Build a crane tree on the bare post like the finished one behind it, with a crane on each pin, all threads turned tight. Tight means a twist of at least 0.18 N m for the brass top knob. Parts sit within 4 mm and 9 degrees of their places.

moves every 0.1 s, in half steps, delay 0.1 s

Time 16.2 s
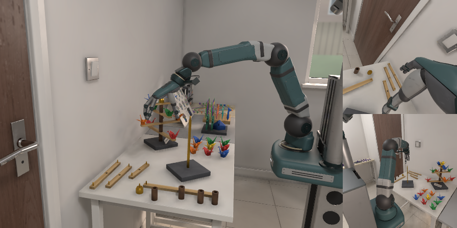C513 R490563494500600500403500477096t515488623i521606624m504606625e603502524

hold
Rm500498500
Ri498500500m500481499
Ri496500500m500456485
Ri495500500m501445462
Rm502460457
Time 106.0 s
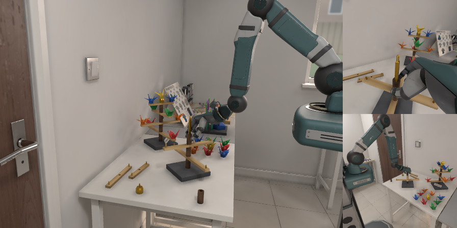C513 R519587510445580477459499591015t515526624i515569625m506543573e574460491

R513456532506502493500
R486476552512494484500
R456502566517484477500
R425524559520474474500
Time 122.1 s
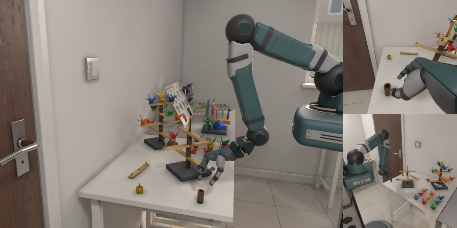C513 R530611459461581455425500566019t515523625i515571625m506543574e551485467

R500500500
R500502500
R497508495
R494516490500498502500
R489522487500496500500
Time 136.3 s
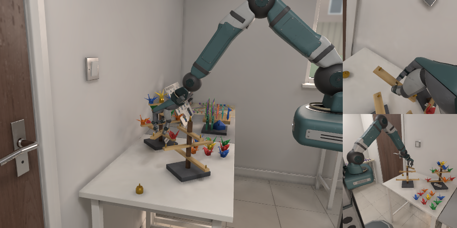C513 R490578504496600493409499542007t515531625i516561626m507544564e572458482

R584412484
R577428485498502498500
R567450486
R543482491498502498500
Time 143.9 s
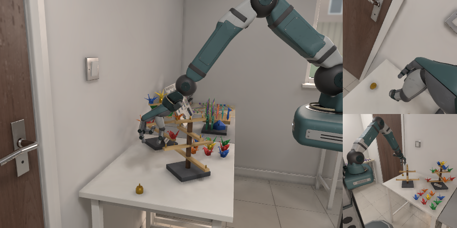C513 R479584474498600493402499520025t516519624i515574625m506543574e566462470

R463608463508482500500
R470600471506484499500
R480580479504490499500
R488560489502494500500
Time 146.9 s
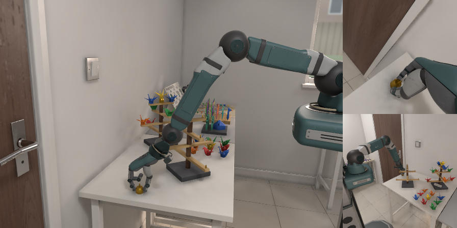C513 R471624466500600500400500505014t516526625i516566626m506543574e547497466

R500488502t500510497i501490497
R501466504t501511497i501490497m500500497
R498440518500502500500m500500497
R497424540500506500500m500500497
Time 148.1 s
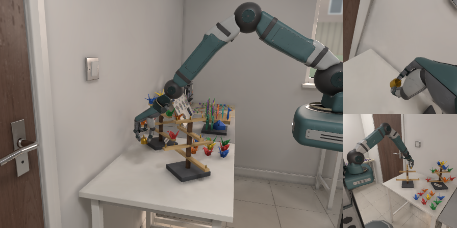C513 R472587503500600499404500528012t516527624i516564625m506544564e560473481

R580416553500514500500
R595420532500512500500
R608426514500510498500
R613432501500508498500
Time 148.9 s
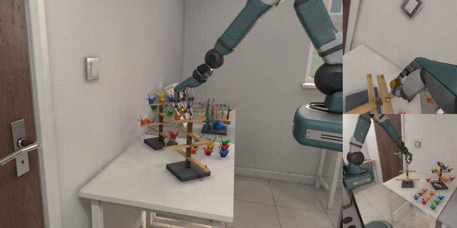C513 R512558510499600500409499542012t516527624i516564625m506545563e594443478

R530508495
R511508498
hold
hold
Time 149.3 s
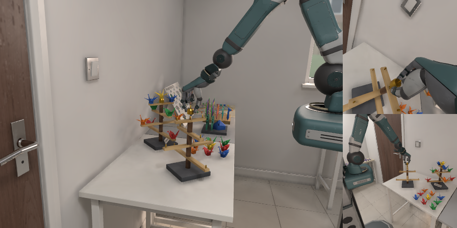C513 R518559509500600499410500543012t516527624i516564625m506545563e599441476

hold
R500504502496506499500
R499508504490510498500
R499512504491510496500
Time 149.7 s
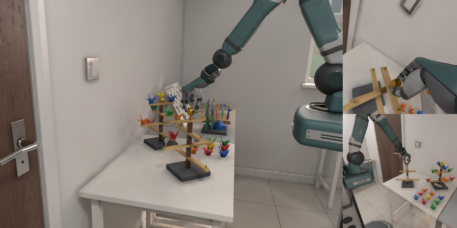C513 R518559510500600497411501545012t516527624i516564625m506545563e599441477

R500514502493508496500
R502516500
R502516500
R502512500
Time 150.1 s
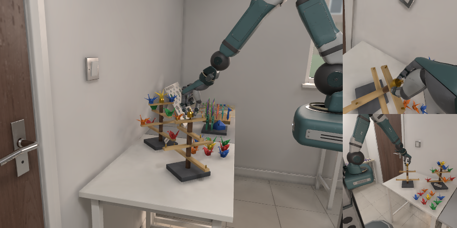C513 R518563510502600493413505549012t516528624i516565625m506545563e596442478

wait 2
R500500500t500508498i501493498
R500500500500500500500t500503500i500497500
Rt500499500i500501500
Rt500497500i500503500
Rt500495500i500505500
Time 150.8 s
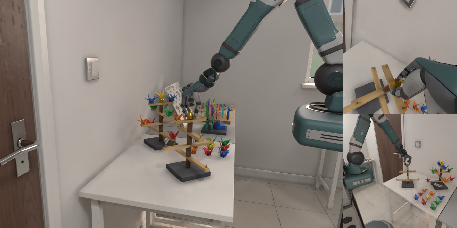C513 R518564510501600493413505549014t516526624i515565625m506545563e595443478

Rt500493500i500508500m500499505
Rt500496500m500498507
Rm500499507
Rm500500506
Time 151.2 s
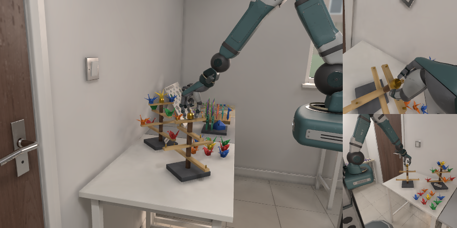C513 R518564510502600493413505549023t515520624i515573625m506543567e595443478

R500498500
R500496500m500500503
R500490500
R500486502
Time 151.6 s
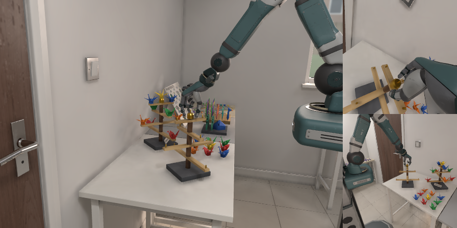C513 R518563510502600493413505549024t515520624i515574625m506543573e595442478

R500488502
hold
hold
hold
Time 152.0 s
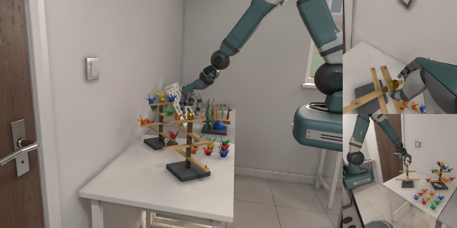C513 R518561510502600493413505549024t515520624i516574625m506543574e597442478

Rt500499500i500502501m500501501
Rt500492501i501509502m500501511
Rt499481502i503518502m499515535
Rt500474499i506523499m499537546
Rt500477497i506521497m501557536
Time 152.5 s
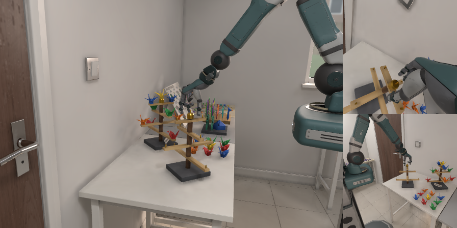C513 R518561510502600493413505549048t515506627i517589627m505549600e597442478

Ri505513497m501542517
Rm501526502
Rm501512499
hold
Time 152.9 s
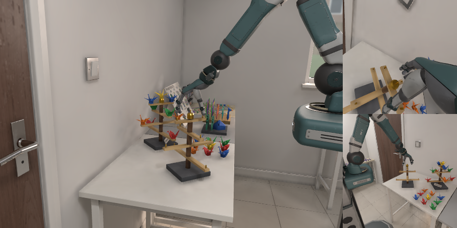C513 R518561510502600493413505549096t515488623i523605624m506601626e597442478

hold
Rm500501500
Rt500506501i500496501m500496500
R500494498503494497500t500516501i500484501m500488500
R498488498508484494500t500515501m500488500
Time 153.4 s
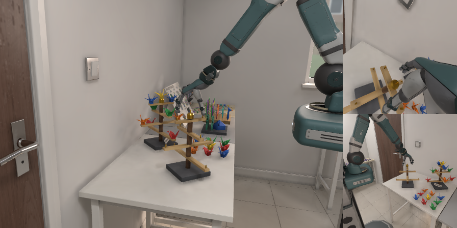C513 R518561510502600493413505549096t515492624i523603625m507604625e597442478

R497484495514468485500t500512500i500488500m500488500
R495484493522450476500t500511500i500488500m500488500
R496488491525436471500t500513500i500488500m500488500
R496490489528428469500t500513500i500488500m500488500
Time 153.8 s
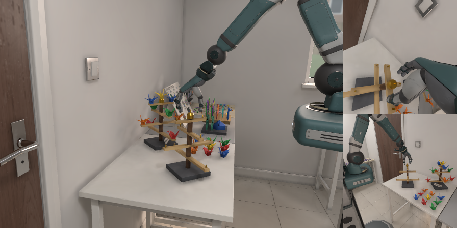C513 R518558510512599504405511530065t515507624i523586625m507589625e597441477

R498492489525424471500t500510500i500489500m500488500
R500494490525422471500t500508500i500495500m500489500
R500494490523422472500t500502500i500496500m500495500
R502494490521420472500t500499500i500499500m500499500
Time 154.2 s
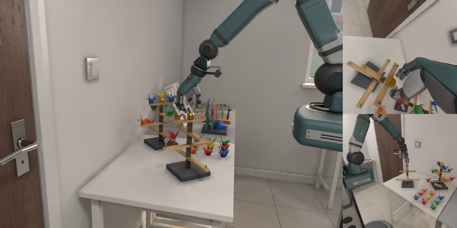C513 R518556509523590537409533475036t515522625i523572625m507572625e595442476

R502494492518420473500t500503499i500496499m500498499
R504496493516420475500t500502500i500499500m500498500
R505496495514418474500t500503500i500499500
R507496497512418476500t500501500i500501500
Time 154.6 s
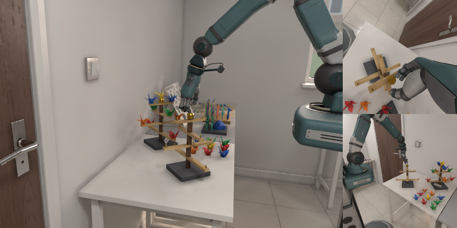C513 R518555508511580558444554436032t515523624i523570625m507571625e593443475

R506496499509418477500t500499500
R506498499507418477500t500499500
R508496502505416479500
R507496504502416480500
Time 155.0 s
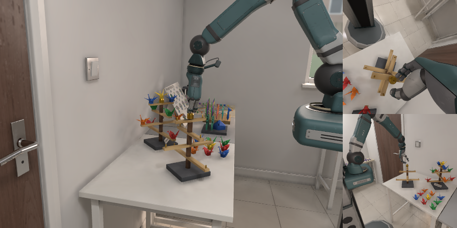C513 R518554507486576563499563423032t515523624i523570625m507570625e591444475

R509496506499416479500
R506498508496418481500
R505502507494424482500
R505508507491432484500
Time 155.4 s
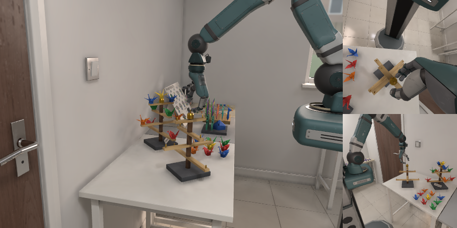C513 R519553508463581546551559438032t515523624i523570625m507570625e590444476

R503512505492448490500
R501516504495466495500
R502512500497484497500
R500506500
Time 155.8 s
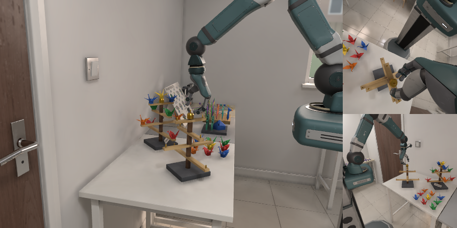C513 R519556508457585529573552456032t515523624i523570625m507570625e588446478

hold
R500500500500500500500
hold
R500506500
R500518500
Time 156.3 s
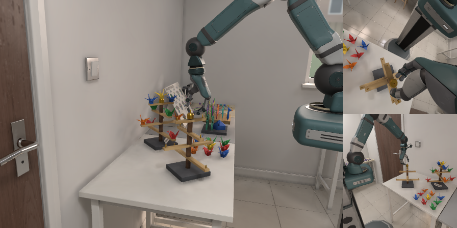C513 R519557508457586528574552456032t515523624i523570625m507570625e587446478

R500524500
R500524500
R500516500
hold
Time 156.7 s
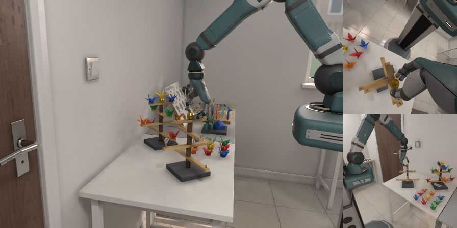C513 R519561508457586528574552456032t515523624i523570625m507570625e585448479

hold
hold
R500500500t500505500i500496500m500495500
hold
Rt500505500m500495500
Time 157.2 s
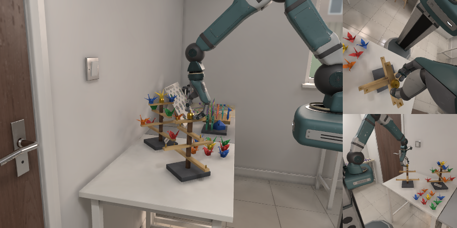C513 R519562508457586528574552456028t515525624i523568625m507568625e585448479

Rt500504500i500496500m500495500
Rt500504500m500495500
R500500500t500504500i500496500m500500499
Rt500499500i500496500m500500499
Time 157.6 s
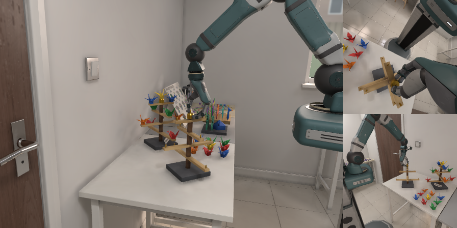C513 R519562508457586528574552456019t515530625i523564625m507564626e585448479

hold
Rt500504499i500500499m500497500
Rt500508498i500498499m500496499
R498500500502516500500i500499499
R495502495506554501500t500507499i500498500
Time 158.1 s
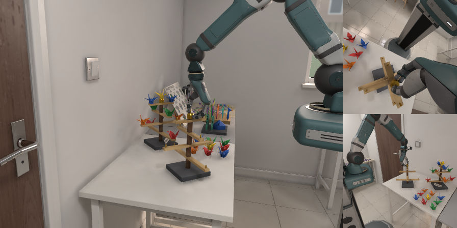C513 R519562508457586528574552456018t515531624i524562625m507564625e585448479

R490504490510590502500t501508498m499495498
R486504491511610505500t501507499
R483504492511616507500t502508498
R482504496508618508500t502509497i499498499
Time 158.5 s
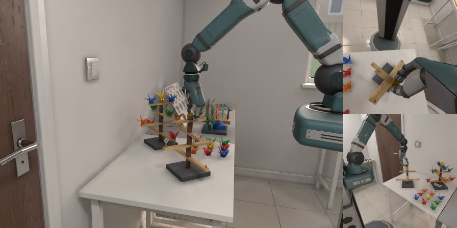C513 R518562507484582555531557424018t515530625i524562625m506564625e582449478

R483504502506618510500t502511497m500494499
R485502505506620512500t501512497
R486502509503620513500
R489502512501618513500
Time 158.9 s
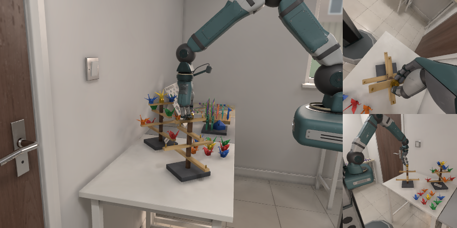C513 R517562507528580553460560430019t515529625i523561624m506564625e579452479

R493500515497618512500
R494500517495620511500
R498500520494620509500
R502500519492618508500
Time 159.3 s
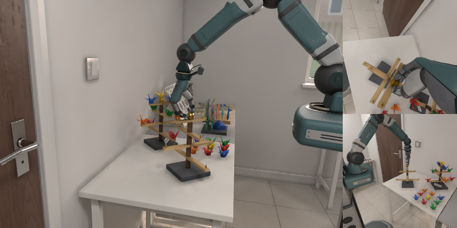C513 R516562509552584515417554486017t514530625i523561624m506564626e579453482

R504500519492618506500
R508500518490618506500t504511497
R511502515489618504500
R513504513487620501500
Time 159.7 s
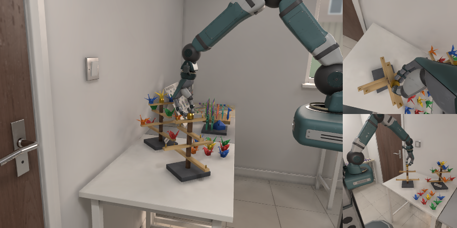C513 R516562510543586472427551544017t514531624i523561624m506564626e582451485

R516504510488620499500
R517504506489618495500
R516504502487618493500
R515504495490618491500
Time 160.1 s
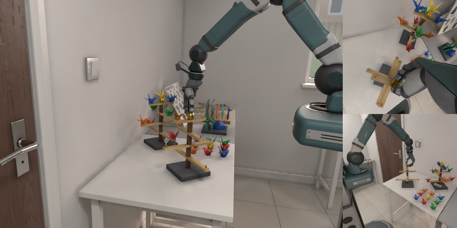C513 R518562512498582442493558581018t516530625i523561624m506564625e586449485

R514504491492618490500
R513502489492618488500
R509502486495618487500
R506502485499618485500
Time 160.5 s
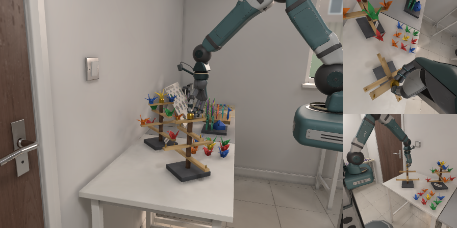C513 R519562511458580458559559554018t516530625i523561624m506564625e588447484

R502502484503616486500
R500500484505612489500
R499500487506592491500
R499502494505550497500t501510497m500493497
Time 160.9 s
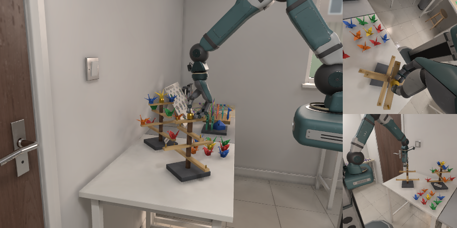C513 R520562509447585501585553493017t516532624i523562625m506564626e587447481

hold
R500502502500502500500
hold
hold
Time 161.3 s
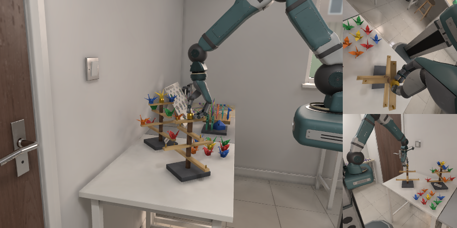C513 R520562509449586509584552482016t515531624i523562624m506564625e586448480

Rt500506499i500499500m500496499
Rt500501500i500499500m500499500
Rt500498500i500502500m500502500
Rt500496500i500504500m500504500
Rt500494500i500507500m500507500
Rt500493500i500507501m500505500
Rt500496500i500504501
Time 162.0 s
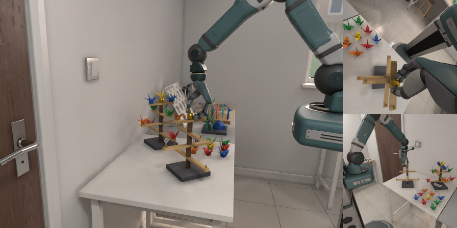C513 R520562509449586509584552482025t515527624i523566625m506568625e586448480

hold
R502498502500484502500
R502494509495444505500
R501492515494410507500
